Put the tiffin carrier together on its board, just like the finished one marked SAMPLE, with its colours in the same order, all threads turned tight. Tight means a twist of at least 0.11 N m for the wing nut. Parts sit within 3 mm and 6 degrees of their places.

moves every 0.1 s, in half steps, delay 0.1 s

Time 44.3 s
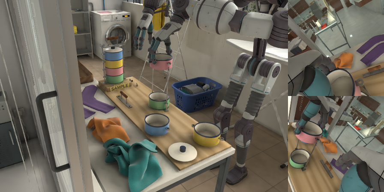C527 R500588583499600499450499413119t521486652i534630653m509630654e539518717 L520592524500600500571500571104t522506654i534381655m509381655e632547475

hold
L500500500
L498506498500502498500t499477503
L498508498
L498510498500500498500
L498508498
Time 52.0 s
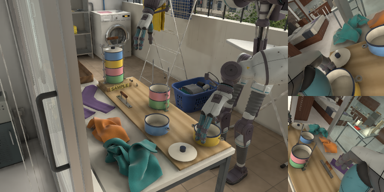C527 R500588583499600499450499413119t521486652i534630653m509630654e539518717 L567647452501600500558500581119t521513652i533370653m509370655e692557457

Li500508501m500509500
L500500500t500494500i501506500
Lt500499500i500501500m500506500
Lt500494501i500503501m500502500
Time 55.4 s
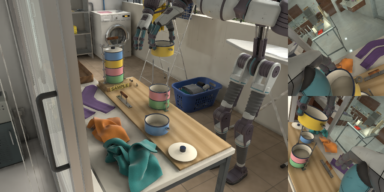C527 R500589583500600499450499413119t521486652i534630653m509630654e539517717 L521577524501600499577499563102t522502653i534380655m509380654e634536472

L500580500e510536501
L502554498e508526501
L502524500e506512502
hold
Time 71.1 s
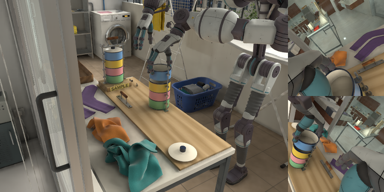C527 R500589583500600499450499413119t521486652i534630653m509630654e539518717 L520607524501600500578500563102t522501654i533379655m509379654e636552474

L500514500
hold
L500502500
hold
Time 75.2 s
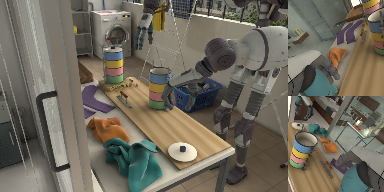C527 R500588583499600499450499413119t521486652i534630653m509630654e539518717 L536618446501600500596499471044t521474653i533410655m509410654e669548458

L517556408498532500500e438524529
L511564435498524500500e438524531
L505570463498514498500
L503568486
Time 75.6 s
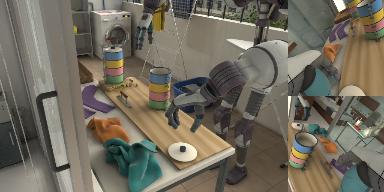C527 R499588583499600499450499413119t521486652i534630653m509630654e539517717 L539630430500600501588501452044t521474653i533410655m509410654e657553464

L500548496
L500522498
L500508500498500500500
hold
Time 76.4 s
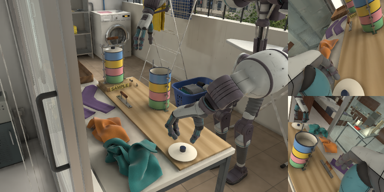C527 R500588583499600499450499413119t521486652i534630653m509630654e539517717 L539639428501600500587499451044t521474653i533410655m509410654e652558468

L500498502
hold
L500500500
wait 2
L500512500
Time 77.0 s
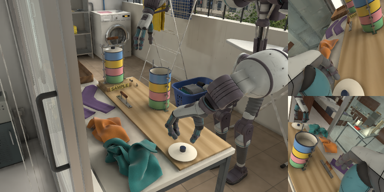C527 R500588583499600499450499413119t521486652i534630653m509630654e539517717 L539639429501600500587499451044t521474653i533410655m509410654e652558468

L500526502
L500542502
L500546500
L500542498
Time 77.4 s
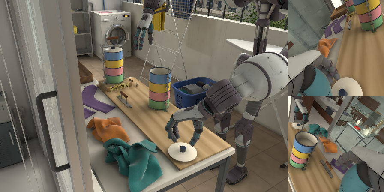C527 R500588583499600499450499413119t521486652i534630653m509630654e539518717 L539643429501600500587499451044t521474653i533410655m509410654e650560470

L498530500
L500514500
hold
hold
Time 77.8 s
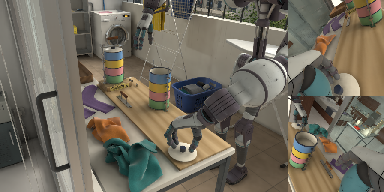C527 R499588583499600499450499413119t521486652i534630653m509630654e539517717 L539650429501600500587499451044t521474653i533410655m509410654e647563473

hold
L500502500
Rt500508501i500494501m500497500 Lt500497500i500503500m500503500
Rt500511501i500490501m500493500 L500500500t500494500i500506500m500506500
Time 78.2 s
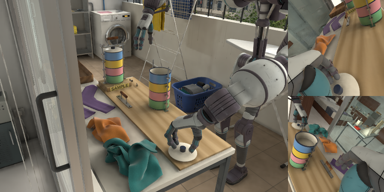C527 R500588583499600499450499413119t521487652i534629654m509630654e539517717 L539650429501600500587499451044t521474653i533410655m509410654e647563472

Rt500512501i500489501m500490500 Lt500491500i500509500m500509500
Rt500511500i500490500m500490500 Lt500490500i500510500m500510500
Rt500511500i500490500m500490500 L500502500t500490500i500511500m500511500
Rt500511500i500490500m500490500 Lt500491500i500505500m500505500
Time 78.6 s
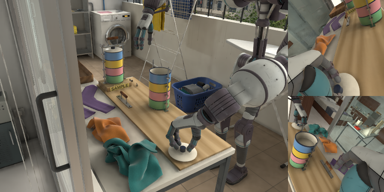C527 R500588583499600499450499413090t521504653i534613655m509617654e539517717 L539650429501600500587499451019t522462653i534423655m509423655e647563473

Rt500511500i500490500m500489500 Lt500497500i500505500m500505500
Rt500511500i500489500m500489500 Lt500495498i499504499m500503499
Rt500511500i500489500m500489500 Lt501486495i499508497m500507497
Rt500509500i500489500m501489500 Lt502480493i498510496m500509495
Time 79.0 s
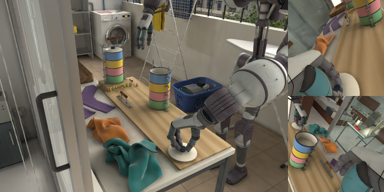C527 R500588583499600499450499413066t521516653i534601655m509604654e539517717 L539650429501600500587499451014t521460653i534425655m509425655e647563473

Rt500509500i500490500m501489500
Rt500507500i500495500m500490500 Lt502479493i498512496m499510496
Rt500501500i500496500m500495500 L500500500500500502500t502478493m499511496
Rt500502500m500497500
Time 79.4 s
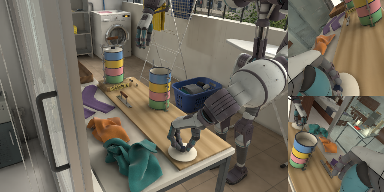C527 R500588583499600499450499413043t521527653i534590655m509591654e539517717 L539650429501600500587499451012t522459653i534426654m509426654e647563473

Rt500502500i500497500 L502492500
Rt500499500i500499500 L500474500t502481494i498511497m500509496
Rt500501500i500501500 L500446500t501488496i499507498m500506497e524474476
Ri500501500 L502416500e533460467
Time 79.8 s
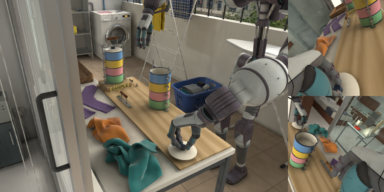C527 R499588583499600499450499413041t521527653i534587655m509589654e539518717 L539647429500600500587500451012t522459653i534426655m509426654e649562471

Rt500501500 L502398504t501487496e537454465
L501392510t502485495i498508497e537454465
L498394522500498500500t502483495i498509497m500507497
L493398539502494500500
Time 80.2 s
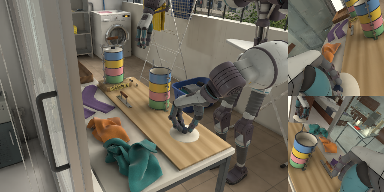C527 R500589583500600499450499413041t521528653i534588655m509589654e539517717 L539626430500600499587499451013t522459653i534426655m509426654e656553464

L489404557502490500500t502482495m499508497
L486422575502486500500
L485436588502484500500e531468483
L484448596502482500500t502484495m500507497e523470486
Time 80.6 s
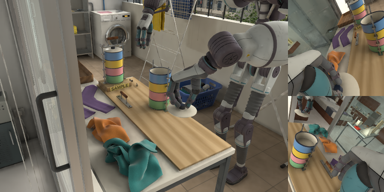C527 R500588583500600499450499413041t521528653i534588655m509589654e539518717 L536607445501600499592499460012t522459653i534426655m508427654e667545458

L482448598502482500500t502485495i498509497m500506497e515472489
L484456602502482500500t502486495i498508497e507478493
L482454600500482500500e500478496
L482450600502482500500e492476499
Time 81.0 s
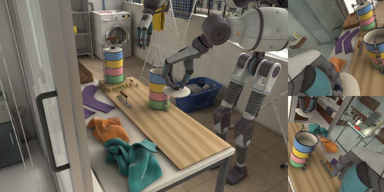C527 R500589583500600499450499413041t521528653i534588655m509589654e539518717 L532598463501600499596499471012t522459653i534426655m508427654e669540457

L482456602502482500500t502482495i499510497m500507497
L482456600502482500500t502481494
L480452600500482500500i498510497
L482454600500482500500
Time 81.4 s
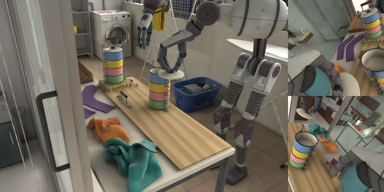C527 R500588583499600499450499413041t521528653i534588655m509589654e539518717 L528588484501600500599499485012t522459653i535426655m509427654e665536457

L482454602500482500500t502483494e459478511
L482454600500482500500t502483495e451476514
L482456600500482500500e445480519
L482468600502482500500t502484495m500506497e442488523
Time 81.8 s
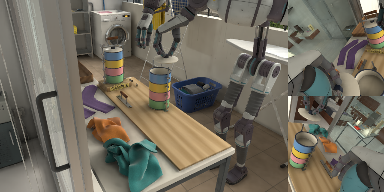C527 R500588583499600499450499413041t521528653i534588655m509589654e539517717 L524579505500600499600500498012t522459653i534426655m509427654e657532459

L483488592500484500500i498509497e444496525
L488526569500488500500e456512524
L492566545500492500500e473532518
L496588520500496500500e491544513
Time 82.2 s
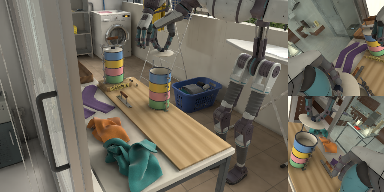C527 R500589583500600499450499413041t521528653i534588655m509589654e539518717 L521580522501600500600499509012t522459653i534426655m509427654e646531464

L498590506e499544508
L500572500e504534506
L500546498
L500516500
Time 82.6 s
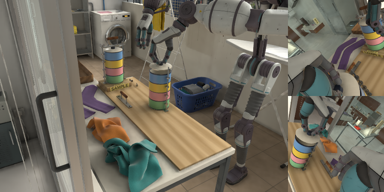C527 R500588583499600499450499413041t521528653i534588655m509589654e539517717 L520597524501600500600499510012t522459653i534426655m509427654e645540466

hold
hold
hold
hold
hold
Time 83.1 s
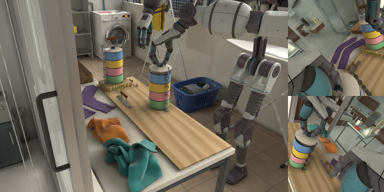C527 R500588583499600499450499413041t521528653i534588655m509589654e539517717 L520598524501600500600499510012t522459653i534426655m509427654e645541466

R500500498 L500500500500498500500
hold
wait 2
L500508498
L500516498498502498500
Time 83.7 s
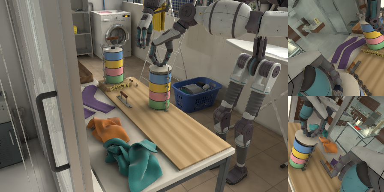C527 R500588583499600499450499413041t521528653i534588655m509589654e539517716 L520598524501600500599499511012t522459653i534426655m509427654e645541466

R500500500 L500520498
L500514500
L500508500
hold
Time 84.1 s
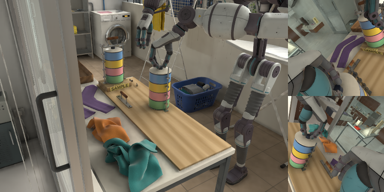C527 R499588583499600499450499413041t521528653i534588655m509589654e539517716 L520601523502600499600499510012t522459653i534426655m509427654e645542466

hold
R493510487502502500500 Lt501492498i499505498m500503499
R484522471504508498500 Lt500501500i500501500m500501500
R472540450506514496500e469506436 Li500499500m500499500
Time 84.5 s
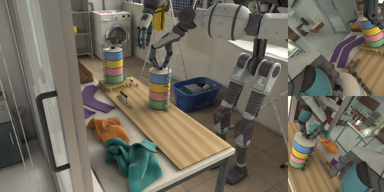C527 R499590581500600500449500414040t521528653i534588655m509589654e537518713 L520601524501600499600499510013t522459653i534426655m509427654e645543467

R461550435506518496500e463510417
R456558425505522494500e462518403 Lt500500499i500499500m500498500
R454560424506524496500e468522398 L500498498t500501500i500499500
R454560424506524496500 L500482500t500505500i500495500m500494500
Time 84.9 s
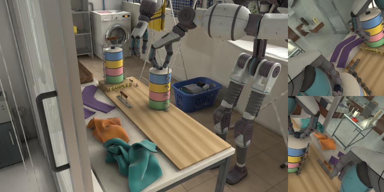C527 R492599570504600503440505420040t521528653i534588655m509589654e531520699 L520601523501600499600499510016t522461653i534424655m509425654e645543466

R456558423506522496500 L502464500t500509500i500489499m500491500
R456558425508522495500 L506448496t500511500i499488499m500489500
R456562423508524495500e486528385 L513446485t500506500i500493500e513468487
R454560424506524498500e494528382 L531454463500502500500e538468475
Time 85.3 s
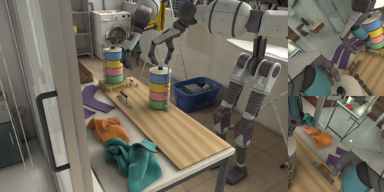C527 R483611554511599507428512432040t521528653i534588655m509589654e527526676 L521595523501600499600499510034t522470653i534414654m509416654e645540466

R456560423506522498500e500534384 L552470444500504500500e565478465
R460556429506520498500e507536389 L564484428502504500500e585488461
R467552439506518498500 L570490422502504500500e591490462
R477542462502512500500 L570490420502504500500e596488466
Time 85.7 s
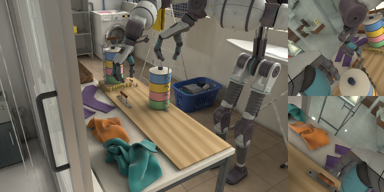C527 R474623539517598510419519445040t521528653i534588655m509589654e527533652 L530588513501600499600499508040t522472653i534412655m509412654e657535459

R489536485500506502500 L570490422500504500500e594486472
R494524500 L570492424500504498500e594486476
L570490426502504500500e593486480
R500500500 L570492422502504500500e591486484
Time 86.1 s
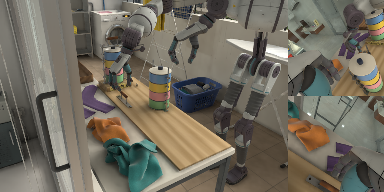C527 R471631534518598510416520450040t521528653i534588655m509589654e529538642 L545586496500600499600500505040t522472653i534412655m509412654e677532453

L566496424e585488489
L553502435500504498500
L538514453
L520528476
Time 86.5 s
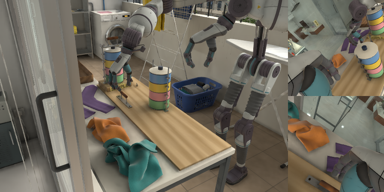C527 R471630533517598510416520450040t521528653i534588655m509589654e529538642 L559585481500600499600500502040t522472653i534412655m509412654e695530451

L505532494502500500500
L500522500
L500508500500500500500
hold
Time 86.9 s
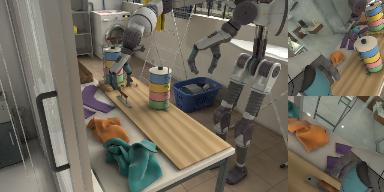C527 R471631534517598510416520450040t521528653i534588655m509589654e529538642 L561591479501600500600499501040t522472653i534412655m509412654e698532451

hold
L500500500
hold
R500508500
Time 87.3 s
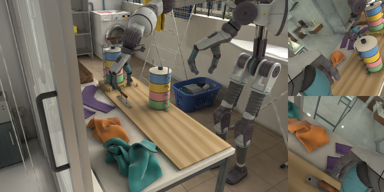C527 R471631534517598510416520450040t521528653i534588655m509589654e529538642 L561590479501600500600499501040t522472653i534412655m509412654e698532451

R500522502
R500538502
R498550502
R498548500
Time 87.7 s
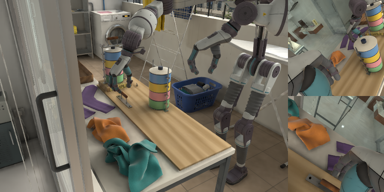C527 R471635534517598510416520450040t521528653i534588655m509589654e529540642 L561591478501600500600499501040t522472653i534412655m509412654e698532451

R498538502
R500524500
R500510500
hold
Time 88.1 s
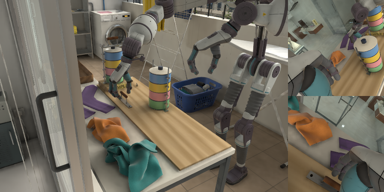C527 R470643534517598510416520450040t521528653i534588655m509589654e531545640 L561591478501600500600499501040t522472653i534412655m509412654e698532451

hold
hold
R500500500t500503500i500496500m500497500
R500498498t500505500i500494500m500495500
hold
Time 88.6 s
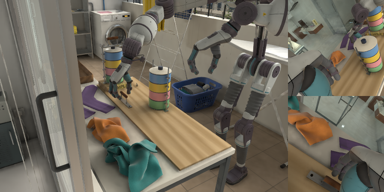C527 R471644534517598510416520450039t521528653i534587655m509588654e531545640 L561591478501600500600499501040t522472653i534412655m509412654e698532451

R500502500t500504500i500494500m500495500
R500502500t500504500i500494500m500495500
Rt500504500i500494500m500495500
Rt500504500i500494500m500495500
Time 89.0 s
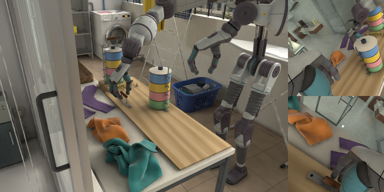C527 R471644534517598510416520450026t522534653i534579655m509581654e531546639 L561591478501600500600499501040t522472653i534412655m509412654e698532451

Rt500504500i500494500m500495500
Rt500504500i500494500m500495500
Rt500505500i500494500m500495500
Rt499500500i500499499m500495500
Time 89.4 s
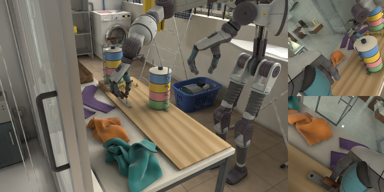C527 R470643534517598510416520450015t522538653i534572655m509575654e531545639 L561591478501600500600499501040t522472653i534412655m509412654e698532451

Rm500495500
Rt500506499i499495499m500499500
Rt501514497i498492499m499497498
Rt502520494i498489497m499494496
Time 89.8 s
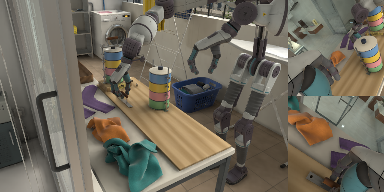C527 R471643534517598510416520450012t521539654i534571655m509572655e531545639 L561591478501600500600499501040t522472653i534412655m509412654e698532451

R500498500t502521494i498488496m499492496
R500482500i498488496m499491496e496484500
R500460500502500500500t503521494e493472507
R498430500e489458515
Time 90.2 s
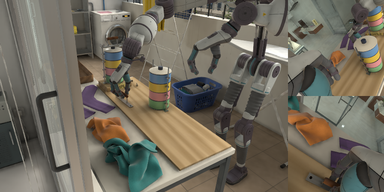C527 R471643534517598510416520450010t521540654i534570655m509572654e531545640 L561591478501600500600499501040t522472653i534412655m509412654e698532451

R502412500e488452519
R500398500e488446523
R502392498e490444521
R508398497500500498500e492446519
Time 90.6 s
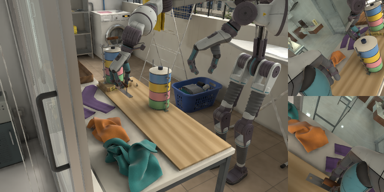C527 R471625534517598510416520450010t521540654i534570656m509572654e528535643 L561590478501600500600499501040t522472653i534412655m509412654e698532451

R518398497e492446519
R533400491e494446519
R547408490i497487495e495450516
R563418487e497454514
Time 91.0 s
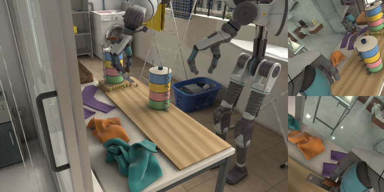C527 R475604533517598510416520450010t521540654i534570656m509572654e526524648 L561591478501600500600499501040t522472653i534412655m509412654e698532451

R573424484
R583438481
R589448481
R591450478e502466496
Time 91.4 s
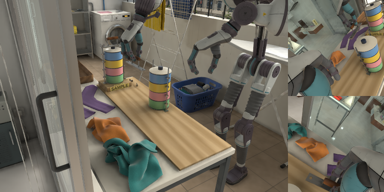C527 R489589530517598510416519450010t521540654i534569655m509572654e526515651 L561591478501600500600499501040t522472653i534412655m509412654e698532451

R591452480e503464492
R591452480e503468490
R585458481e503474488
R567474484
